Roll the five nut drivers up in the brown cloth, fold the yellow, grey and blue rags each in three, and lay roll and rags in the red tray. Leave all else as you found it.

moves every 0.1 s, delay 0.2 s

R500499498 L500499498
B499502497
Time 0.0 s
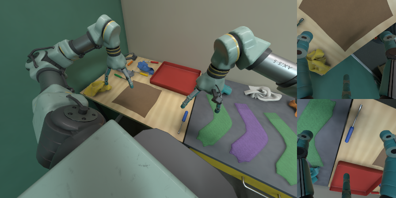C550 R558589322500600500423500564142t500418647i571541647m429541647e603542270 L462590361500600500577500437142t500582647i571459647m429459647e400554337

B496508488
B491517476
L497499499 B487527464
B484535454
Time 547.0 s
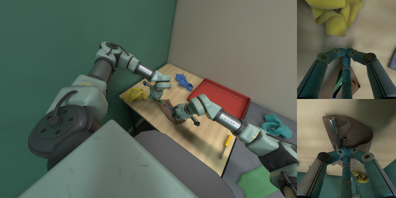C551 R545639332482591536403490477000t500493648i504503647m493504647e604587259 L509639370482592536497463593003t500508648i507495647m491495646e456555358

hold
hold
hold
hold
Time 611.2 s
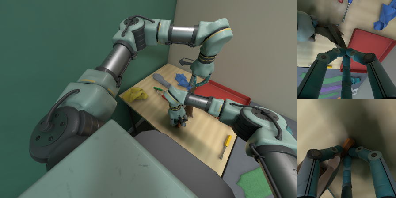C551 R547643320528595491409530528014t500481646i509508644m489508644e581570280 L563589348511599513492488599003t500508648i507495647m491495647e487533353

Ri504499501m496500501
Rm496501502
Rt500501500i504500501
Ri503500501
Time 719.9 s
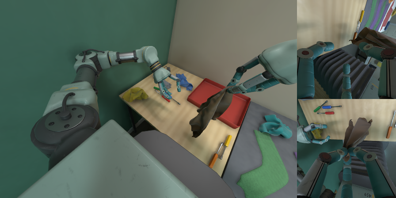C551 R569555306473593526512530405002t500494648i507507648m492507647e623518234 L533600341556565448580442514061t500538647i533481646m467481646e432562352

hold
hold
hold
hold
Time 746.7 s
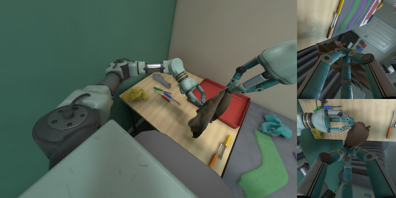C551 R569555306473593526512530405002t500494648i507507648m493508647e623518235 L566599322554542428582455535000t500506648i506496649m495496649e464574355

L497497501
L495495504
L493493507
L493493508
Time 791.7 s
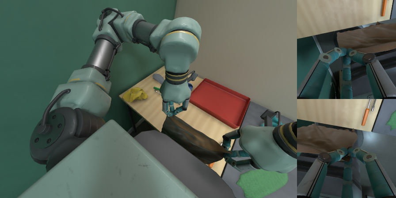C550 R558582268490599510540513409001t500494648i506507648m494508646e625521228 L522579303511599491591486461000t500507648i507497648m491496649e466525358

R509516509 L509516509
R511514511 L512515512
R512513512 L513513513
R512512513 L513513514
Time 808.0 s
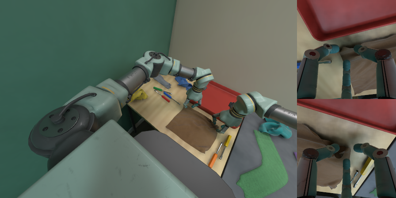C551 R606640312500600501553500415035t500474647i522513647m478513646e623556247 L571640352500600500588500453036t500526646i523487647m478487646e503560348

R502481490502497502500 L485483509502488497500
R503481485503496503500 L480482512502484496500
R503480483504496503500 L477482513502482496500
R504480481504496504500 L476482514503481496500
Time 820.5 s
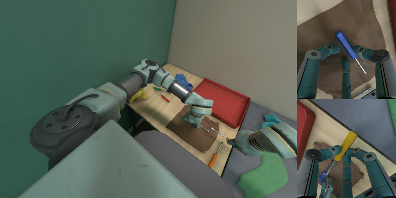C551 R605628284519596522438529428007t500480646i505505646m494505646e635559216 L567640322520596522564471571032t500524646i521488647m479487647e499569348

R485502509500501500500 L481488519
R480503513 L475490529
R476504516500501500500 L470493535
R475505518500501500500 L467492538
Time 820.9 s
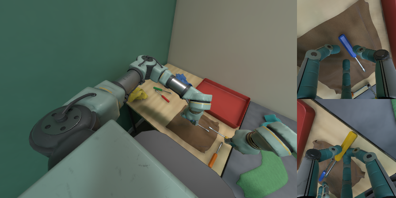C550 R603629286519596522437529428007t500480646i505505646m494505646e634560219 L563634325520596522564471571032t500524646i521488647m479487647e494566351

R474505517500501500500 L466492539
R474505517500501500500 L467492539
R476505516500501500500 L469494536500501500500
R478505516 L471496534500502500500
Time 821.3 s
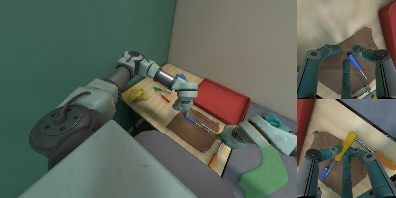C551 R595631292519596522436529429007t500480646i505505646m494505646e631562229 L552632338520596522564471571032t500524646i521488647m479487647e479563356

R480505516 L473497532500503500500
R480505516 L474498531500504500500
R480505516 L474499530500504500500
R481505516 L474500530500504500500
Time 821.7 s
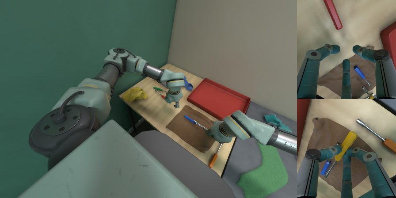C551 R587633298520596521436529429007t500480646i505505646m494505646e627565239 L542631351520596521566471570032t500524646i521488647m479487647e463561358

R482505515 L476500529501504500500
R484505513 L479501526501504500500
R488506510501500500500 L485504520
R493507506 L491507513500501500500
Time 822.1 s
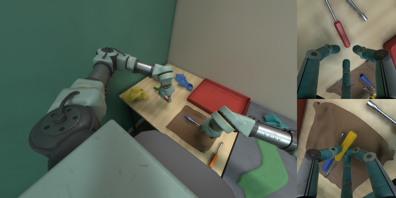C551 R580635304520596521436529429007t500480646i505505646m494505646e622567247 L532631362521596520569471566032t500524646i521488647m479487647e451560357

R497507503e496503505 L498509507e501501500
R500506500e498499503 L501509503e505503500
R501504499 L502506500
hold
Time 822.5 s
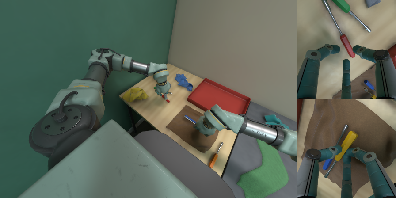C551 R577638307520596522436529429007t500480646i505505646m494505646e619569251 L529634368522596519571471564032t500524646i521488647m479487647e447561356

hold
hold
hold
hold
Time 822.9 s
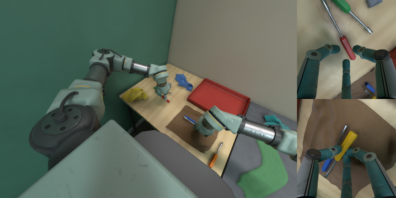C551 R577640307520596522436529429007t500480646i505505646m494505646e618569251 L529636369522596520571471564032t500524646i521488647m479487647e448562356

R501498498 L501498498
L501498497
R501498498
hold
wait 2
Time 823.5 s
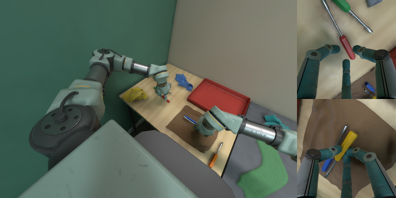C551 R577640307520596522436529429007t500480646i505505646m494505646e619569251 L529636368522596520571471564032t500524646i521488647m479487647e448562356

R501501499 L500502499500502500500
R501502499500499500500 L501506500500504500500
R501504499500498500500 L501509500500505500500
R501504500500498500500 L501510500500505500500
R502504500500498500500 L501510500500504500500
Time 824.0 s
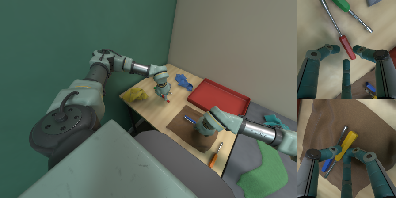C551 R577640307520596522436529429007t500480646i505505646m494505646e619569251 L529637368522596519572471563032t500524646i521488647m479487647e448562356

R502503500 L501510500500503500500
R502502500 L502509500
R502502500 L502507501
L502504500
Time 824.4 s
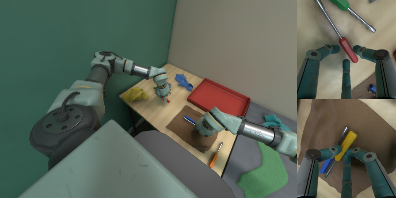C551 R578642308519596522438529428007t500480646i505505646m494505646e619570250 L530641369523596517575471559032t500524646i521488647m479487647e448564356

hold
hold
hold
Rt500511496i487491491m513491491 Lt500495500i495503500m504503500
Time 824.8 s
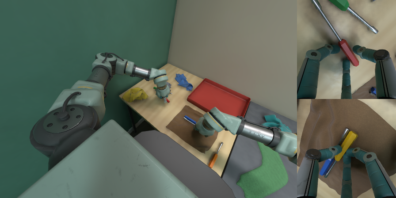C551 R578643308519596522438529428007t500480646i505505646m494505646e619571250 L530643369523596517576471559032t500524646i521488647m479487647e449566356

Rt500506498i498497496m503497496
Rt500500501i509503499m491504499 Lt500495500i495503500m504503500
Rt500498501i513506501m487506501 Lt500495500i495503500m505503500
Ri513505501m487505501 Lt500501500i495503500m505503500
Rt500498500i510504501m491504501 Li494504499m505503499
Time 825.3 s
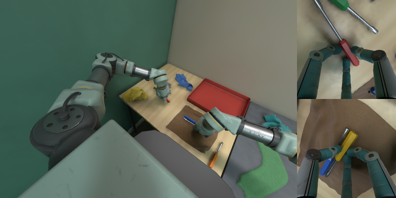C551 R578643308519596522438529428013t500479647i509507645m491507645e619571250 L530643369523596517576471559024t500519647i517490647m483490647e449566356

Rt500499500i504501500m497501500 Lt500501499i494504499m506504499
Ri501500500 Li494504499m505504499
Li495504500m504503500
Li495504499m504503500
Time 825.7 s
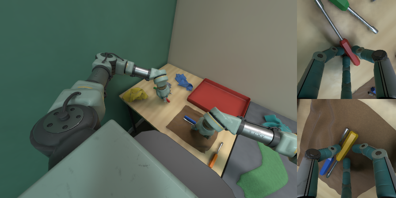C551 R578643308519596522438529428029t500478647i520511646m481511646e619571250 L530643369523596517575471559017t500521647i512493647m488493647e449566356

Lt500499500i494504499m505503500
Li494504499m505503500
Li498502499m502501499
Lt500493497i493505495m507504495
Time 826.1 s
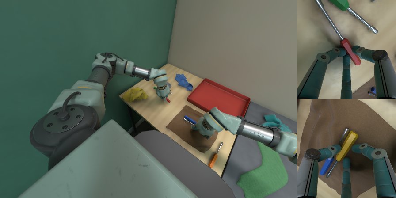C551 R578643308519596522438529428028t500478647i519511646m481511646e619571250 L530643369523596518576471559011t500522647i507495648m492495647e449566356

Lt500488495i487508490m513507491
Lt500485493i483510487m516509488
Li484510488
hold
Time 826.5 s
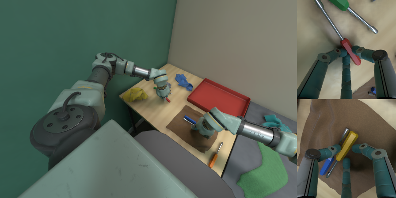C551 R578643308519596522438529428028t500478647i519511646m481511646e619571250 L530643369523596517576471559008t500521647i506496647m494496646e449566356

Lm515510489
hold
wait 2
R499494498t500497499i502502500m498501500 L499494498
R498489497 L499490498
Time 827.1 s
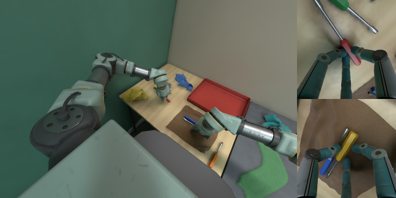C551 R578643308519596522438529428028t500478647i519511646m481511646e619571250 L530643369523596518576471559007t500520646i505495646m494495646e449566356

R497484496500499500500t500498500m498501500 L498484497
R498483494500498500500 L498483496
R499484491500495500500 L498483494501499500500
R501486488500491500500 L498486493500498500500
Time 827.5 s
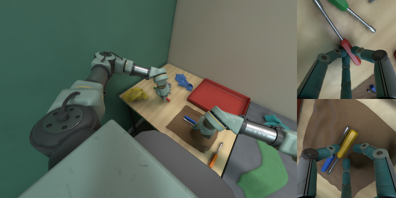C551 R578639307519596522438529427033t500475646i521513646m479512646e619569250 L530640369523596517576471559007t500520646i505495646m494495646e448565356

R503489484500485500500 L498489490500497500500
R505492480500481500500 L497491490500496500500
R506494478500479500500 L497493488500496500500
R507494477500478500500 L496493488500495500500
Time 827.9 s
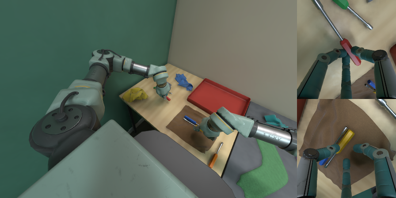C551 R578635303516596525448529420033t500475647i521513646m479512646e622565247 L529636367523596518574471561007t500520646i505495646m494495646e447562356

R507494477500478500500 L497494487500495500500
R507494477500477500500 L497493487501495501500
R506494478500477500500 L497493487500495501500
R507494478500478500500 L497493487500496500500
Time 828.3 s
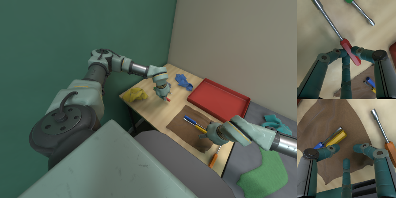C551 R580633296509596528472529409033t500475647i521513646m479512646e628562238 L528634363522596520570471565007t500520646i505495646m494495646e446562356

R506495478500478500500 L496494488500496500500
R506496478500478500500 L496495489500497500500
R506497479500478500500 L497496490
R507499479500478500500 L497496490500499500500
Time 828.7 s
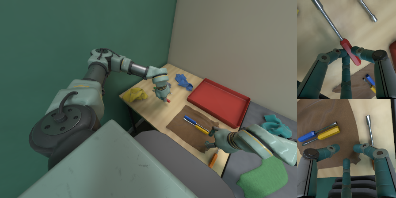C551 R582632288501596530499530404033t500475647i521513646m479512646e632559227 L526632359520596521567471569007t500520646i505495646m494495646e446561356

R507501479499478500500 L498497490
R507502479500477500500e505492475 L497497491
R507501480500477500500e504490476 L497498491e501497501
R507501480500478501500 L497497491
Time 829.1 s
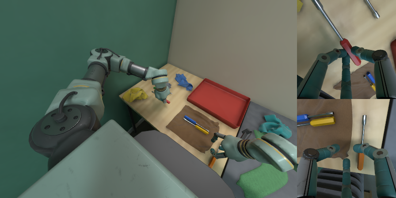C551 R585632281493596528525529408033t500475647i521513646m479512646e635557217 L526631356520596521566471569007t500520646i505495646m494495646e446561356

R507501480500478501500 L497497491
R507502480500478500500 L497497490
R506502481500479500500 L497498491
R505501483500481500500 L498498492
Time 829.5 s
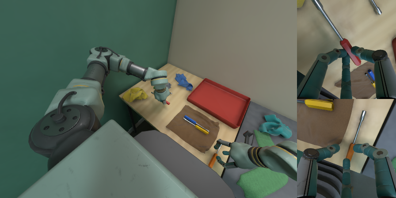C551 R587632274485596525550530418033t500475647i521513646m479512646e637554208 L525631353520596521566471569007t500520646i505495646m494495646e446560356

R503505488500485500500 L498498493
R501508492500489500500 L499498494
R499511497499494500500 L499498495
R498510500
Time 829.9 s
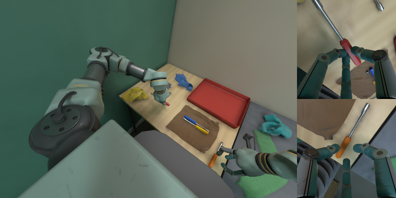C550 R589634269479595522567530432033t500475647i521513646m479512646e637552202 L524630350520596521566471569007t500520646i505495646m494495646e446560357

hold
R498502500
hold
hold
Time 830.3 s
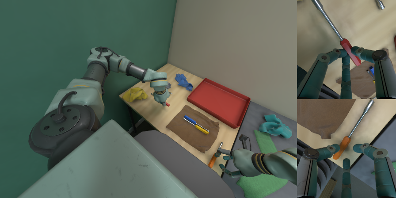C551 R589637269479596520569529434033t500475647i521513646m479512646e637554203 L524630350520596521566471569007t500520646i505495646m494495646e446560356

hold
L499499499
R499499500
hold
hold
L499499500
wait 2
R498503500
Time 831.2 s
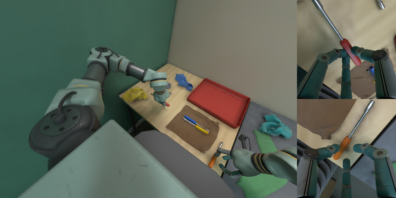C551 R588637269479596520569529434033t500475647i521513646m479512646e637554203 L524630349520596521566471569007t500520646i505495646m494495646e446560356

R497506500
R495510501500501500500
R495511501
R495510501
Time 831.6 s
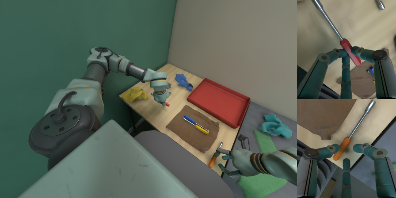C550 R588639269479596520569529434033t500475647i521513646m479512646e637555204 L524630350520596521566471569007t500520646i505495646m494495646e446560356

R495508501501501500500
R497505500
hold
hold
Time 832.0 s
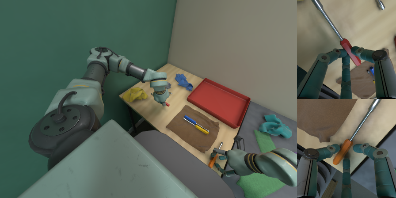C551 R586643270479596520568529433033t500475647i521513646m479512646e637558206 L524630350520596521566471569007t500520646i505495646m494495646e446560356

R499499499
hold
Rt500504500i497498500m503498500
Rt500505500m504498500
Rt500505500i497498500
Rt500505500i497498500m504498500
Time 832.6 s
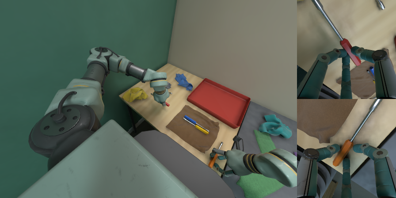C551 R586643270479595521568530433032t500476647i521512646m479512646e637559206 L524630350520596521566471569007t500520646i505495646m494495646e446560356

Rt500505500i497498500m504498500
Rt500500499i496498500
Rt500499499i496497500m504497500
Ri496497500m505497500
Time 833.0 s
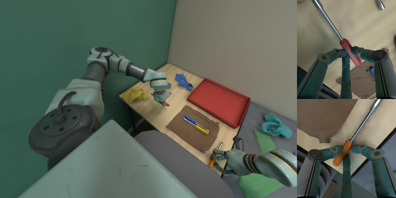C551 R586643270479595521568530433023t500481647i517510647m483510647e637559206 L524630350520596521566471569007t500520646i505495646m494495646e446560356

Ri496497500m505497500
Ri495497500m505497500
Ri495497500m505496499
Rt500501500i495497499m506496499
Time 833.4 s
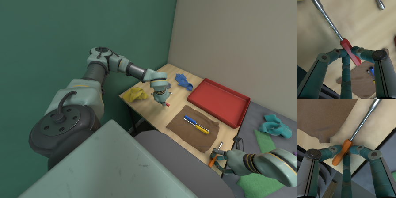C551 R586643270479595521568530433019t500479647i514508647m487508647e637559206 L524630350520596521566471569007t500520646i505495646m494495646e446560356

Rt500501500i494496499m506496499
Ri494496499m505496499
Rm505496499
Rt500503499i498498499m503498498
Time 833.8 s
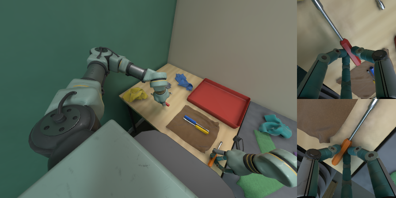C550 R586643270479595521568530433012t500478647i509506647m492506648e637559206 L524630350520596521566471569007t500520646i505495646m494495646e446560356

Rt500508497i493495495m508494495
Rt500513495i487492491m514491490
Rt500516493i484490488m517490488
hold
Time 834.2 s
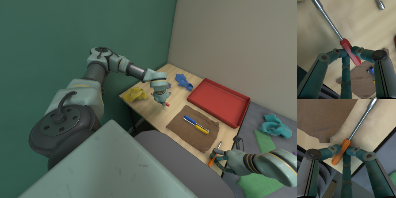C550 R586643270479595521568530433009t500478647i507504647m494504647e637559206 L524630350520596521566471569007t500520646i505495646m494495646e446560356

hold
hold
hold
Ri485490489
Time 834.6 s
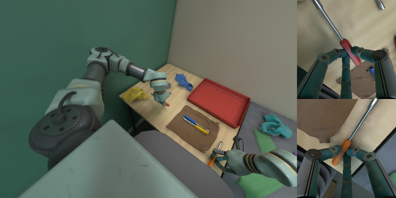C551 R586643270479595521568530433007t500480646i506505646m495505647e637559206 L524630350520596521566471569007t500520646i505495646m494495646e446560356

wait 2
R500495499
R499490499e500491503
R499484500500501499500
R498482502500502499500
R496484504500506500500
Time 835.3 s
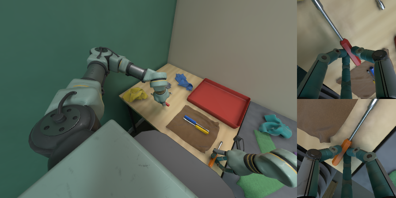C551 R586642270479595521568530433007t500480646i506505646m495505647e637558205 L524630350520596521566471569007t500520646i505495646m494495646e446560356

R493487508500510500500
R490491512500515500500
R488493516500518500500
R487495518500520500500
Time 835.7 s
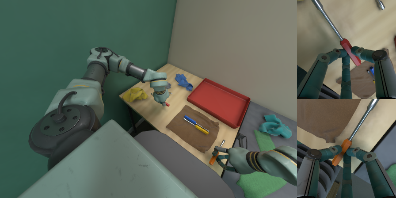C551 R585637271481596522564529429007t500480646i506505646m495505647e637555207 L524631350520596521566471569007t500520646i505495646m494495646e446560356

R486495519500521500500
R486496519500522500500
R486495519500522500500
R486496519500522500500
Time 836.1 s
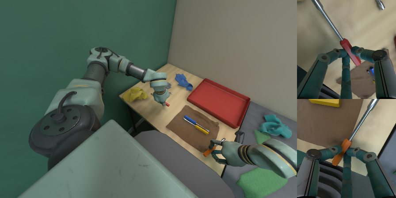C551 R581635278487596526545529415007t500480646i506505646m495505647e636557215 L524631350520596521566471569007t500520646i505495646m494495646e446560356

R486495519500522500500
R486496519501522500500e488504534
R486496519501522499500e487503535
R487497520500522499500
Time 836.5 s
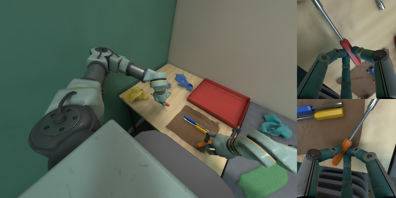C551 R576634285494596528520529406007t500480646i506505646m495505647e633561226 L524631350520596521566471569007t500520646i505495646m494495646e446560356

R487497522500522500500
R487499524500522500500
R487501524500522500500
R488502525500522500500
